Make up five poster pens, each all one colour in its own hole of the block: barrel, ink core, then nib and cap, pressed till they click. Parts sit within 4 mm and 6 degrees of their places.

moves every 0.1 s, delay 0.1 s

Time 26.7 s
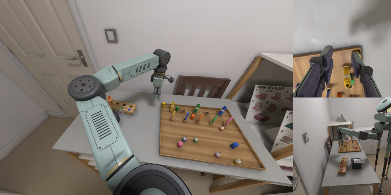C543 R524608369500600500529500596034e454556315

R553509494
R541512495
R528513497
R513508499
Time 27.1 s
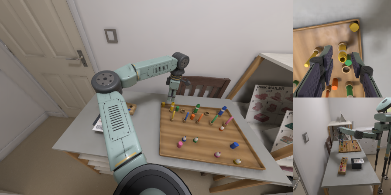C543 R544612366500600500529500596034e466557322

hold
R500500499
hold
R500502500
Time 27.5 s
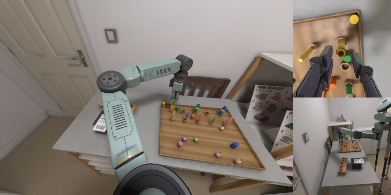C543 R546614366500600500529500596034e467557322

R500509499
R500518498
R500523498
R501523499500500500494
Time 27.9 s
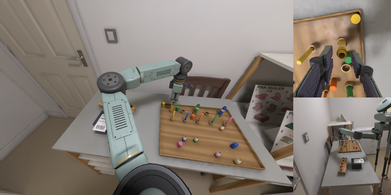C543 R546619365500600500529500596034e466560322

R500520500
R500516500
R500508500
R500502500
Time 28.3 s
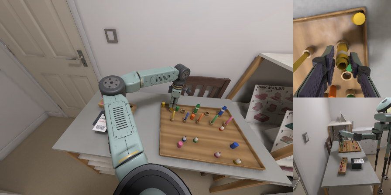C543 R546627365500600500529500596028e466563323

hold
R500500500500500500489
hold
hold
hold
